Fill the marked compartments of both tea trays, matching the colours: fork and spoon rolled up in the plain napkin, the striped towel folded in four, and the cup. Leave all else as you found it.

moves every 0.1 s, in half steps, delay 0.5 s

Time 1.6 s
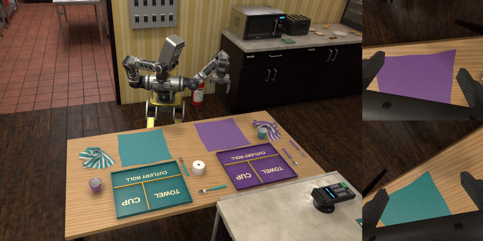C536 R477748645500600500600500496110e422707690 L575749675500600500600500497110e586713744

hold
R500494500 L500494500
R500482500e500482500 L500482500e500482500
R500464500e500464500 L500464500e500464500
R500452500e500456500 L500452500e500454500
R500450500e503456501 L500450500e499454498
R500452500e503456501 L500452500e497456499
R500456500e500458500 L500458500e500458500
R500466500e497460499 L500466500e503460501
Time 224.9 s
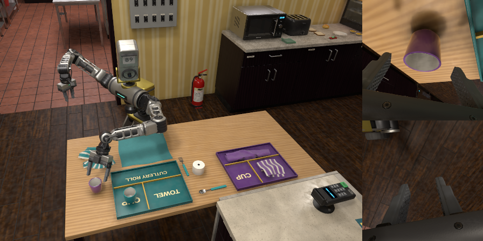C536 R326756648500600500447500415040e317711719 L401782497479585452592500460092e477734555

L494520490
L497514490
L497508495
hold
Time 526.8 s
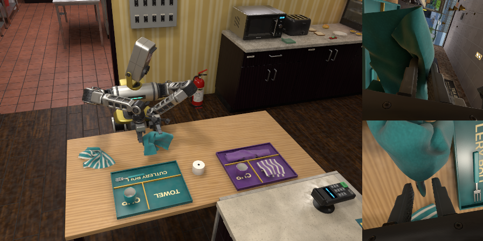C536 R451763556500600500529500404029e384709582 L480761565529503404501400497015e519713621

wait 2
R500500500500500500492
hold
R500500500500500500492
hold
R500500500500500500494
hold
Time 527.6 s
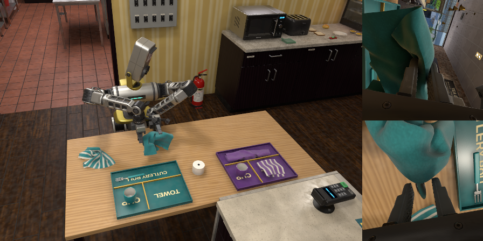C536 R451764556500600500529500404029e384709582 L480761566529503404501400497015e519713621

R500500500500500500497
hold
R499500498500502500497 L500498500500500500504
hold
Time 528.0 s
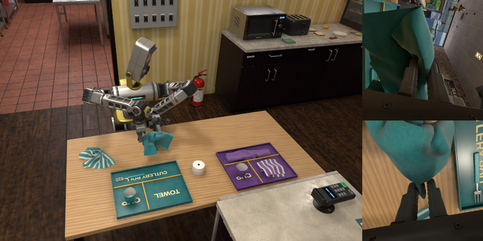C536 R451764556500600500529500404009e384709582 L480761566529503404501400497015e519713621

R500500500500500500500 L500500500500500500504
hold
L500500500500500500504
hold
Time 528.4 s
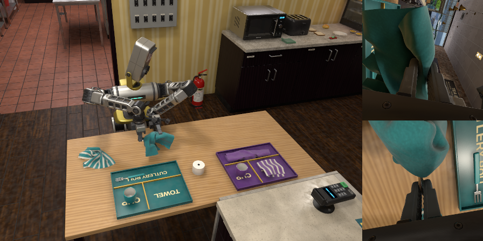C536 R451763556500600500529500404005e384709582 L480761565529503404501400497010e519713621

L498500501500500500504
hold
hold
hold
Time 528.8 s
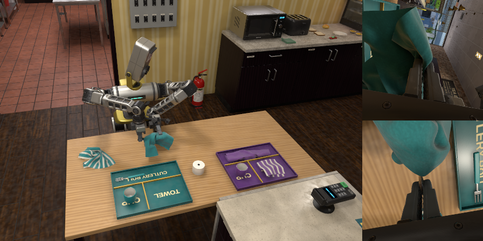C536 R451764556500600500529500404004e384709582 L480761565529503404501400497003e519713621

hold
hold
hold
hold
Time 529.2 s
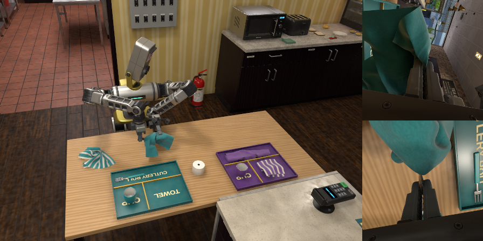C536 R451764556500600500529500404004e384709582 L480761565529503404501400497003e519713620

hold
hold
hold
hold
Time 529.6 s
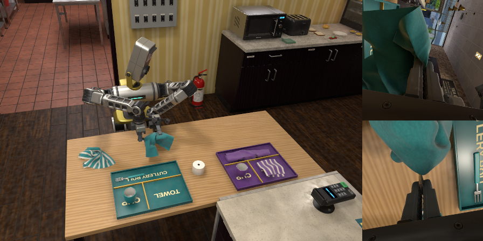C536 R451764556500600500529500404004e384709582 L480761565529503404501400497003e519713620

hold
hold
hold
hold
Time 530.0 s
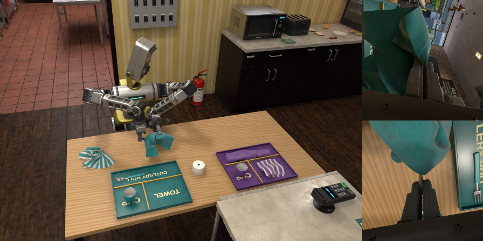C536 R451764556500600500529500404004e384709582 L480761565529503404501400497003e519713620

hold
hold
hold
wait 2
R497498499
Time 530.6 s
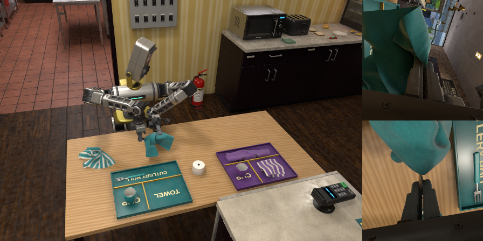C536 R451764556500600500529500404004e384709582 L480761565529503404501400497003e519713620

R492498498
R485498497
R477498497
R475498496
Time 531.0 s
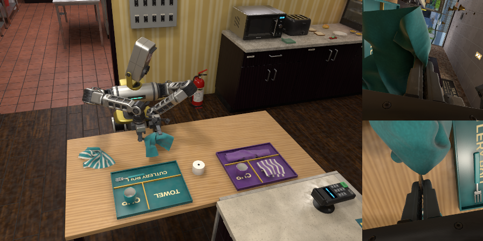C536 R451764556500600500529500404004e384709582 L480761565529503404501400497003e519713620

R473498497
R473498497
R472498495
R472498495500500500500
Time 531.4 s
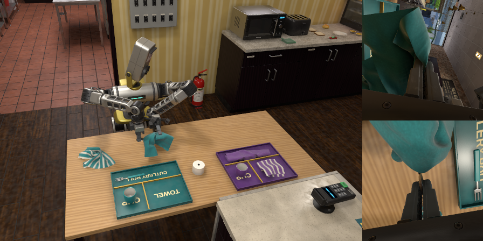C536 R448763556500600500529500404004e381709582 L479761565529503404501400497003e519713620

R472498495
R468498493 L504500500
R464498493500500500500
R458498491e467496507
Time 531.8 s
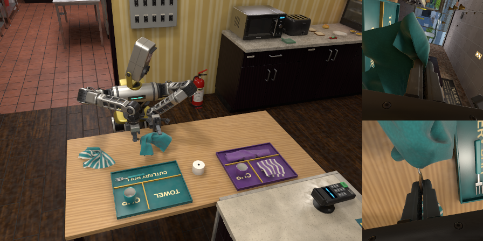C536 R442763555500600500528500404004e376709582 L479761566528503404501400497003e519713620

R456498490
R456498490
R455500489
R453500490
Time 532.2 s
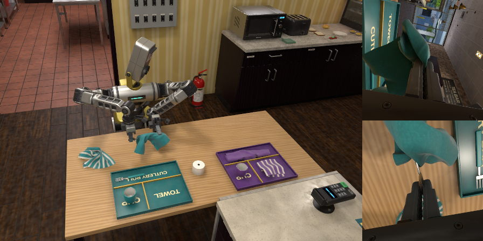C536 R437763554501600500529500404004e370709582 L479761565528503404501400497003e519713621

R458498491
R459496493
R462498494
R462498494
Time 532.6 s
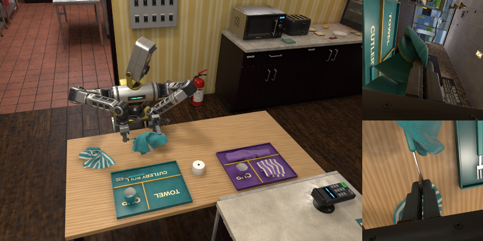C536 R428762552501600500529500404004e362709584 L479761565528503404501400497003e519713620

R461498492
R461498492
R467498494e479500512
R475498496
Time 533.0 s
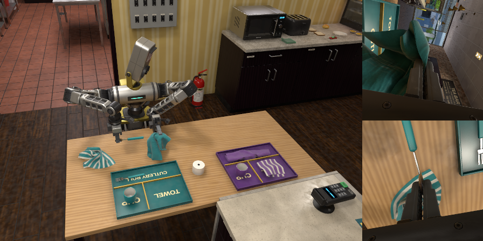C536 R419762550500600500529500404004e355711585 L480761566529503404501400497003e519713620

R485498497
R492500498
hold
hold
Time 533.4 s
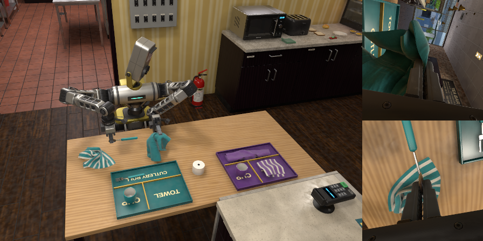C536 R410761548500600500529500404004e350712587 L480761565529503404501400497003e519713621

hold
hold
hold
hold
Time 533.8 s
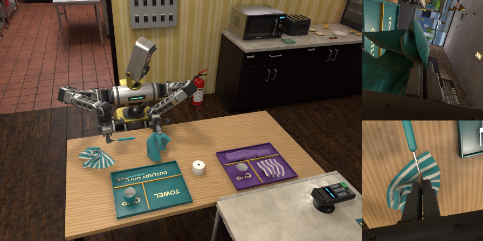C536 R408761548500600500529500404004e348712588 L480761566529503404501400497003e519713621

hold
hold
hold
hold
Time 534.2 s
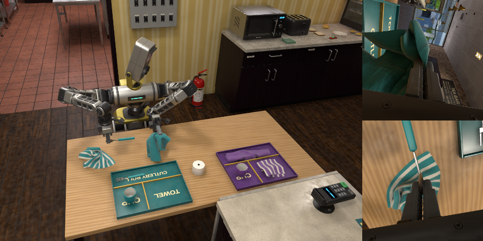C536 R408761548500600500529500404004e348712588 L480761566529503404501400497003e519713621

hold
R491506491503500501500
R479512482505500502500
R462524469510500501500
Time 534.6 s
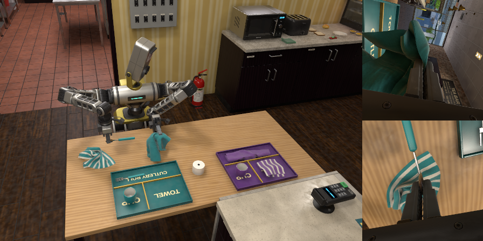C536 R409761548500600500529500404004e348712588 L480761566529503404501400497003e519713621

R448532456514500504500
R438536447515502506500
R437538446515500506500
R438540447515500506500
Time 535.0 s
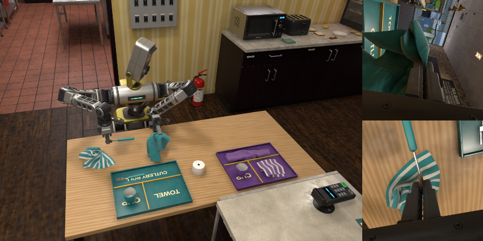C536 R406763546500600502529502404004e348713587 L480761566529503404501400497003e519713621

R442540450515500506500
R448542456515500506500
R454544464512500505500
R459544468511500503500
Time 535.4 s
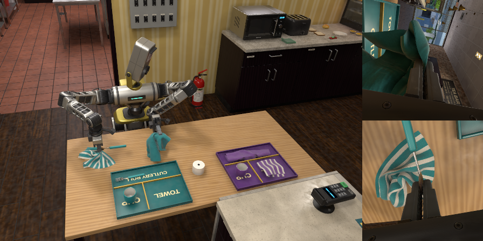C536 R394770536497599513528513405004e349719583 L480761566529503404501400497003e519713621

R461544471511500503500
R465544474509500504500
R471542477509500504500
R480538484
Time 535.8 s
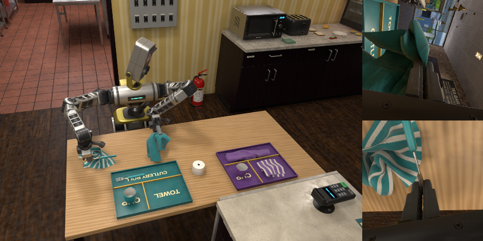C536 R383779526493597524527525407004e355726578 L480761566529503404501400497003e519713621

R488534491504498503500
R493528495
R498524497500500500500
R499516498
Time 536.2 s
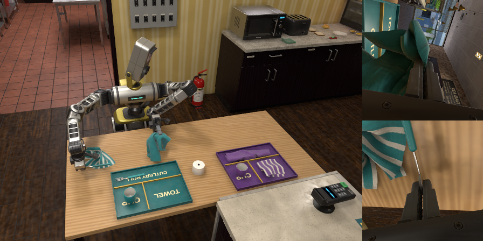C536 R375789520491594531527533409004e364735573 L480761566529503404501400497003e519713621

R500510500
R500506500
hold
hold
